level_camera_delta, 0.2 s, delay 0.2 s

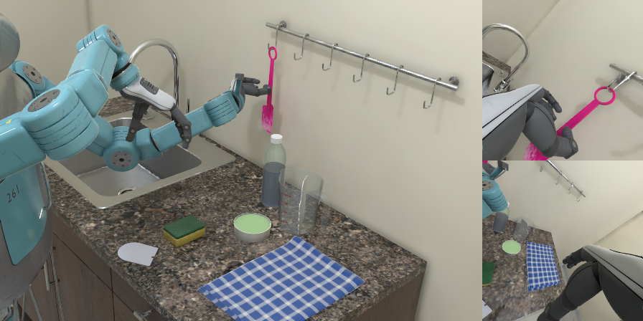R -152 575 1168, 0 100 0, 100 0 -7, 96, tips 15 -12 123, 21 106 124, 4 106 125. L 92 627 1643, 88 4 48, 48 -4 -88, 20, tips 17 -22 106, 17 -71 107, 6 -44 74. Camera 950, 2 47 88, 100 -4 0

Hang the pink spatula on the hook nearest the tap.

R500500500 L443497468500500500501t500500500i500500500m500500500
